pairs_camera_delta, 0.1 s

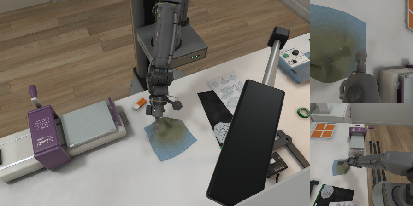R 5 101 839, -7 99 12, -56 6 -83, 40. Base. Camera 1535, -1 -56 -83

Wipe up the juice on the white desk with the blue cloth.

position x=+3 y=-4 z=+19 rotation rx=+0.3 ry=+0.0 rz=+0.0 | base forward=+0 left=+0 turn_left=+0.0
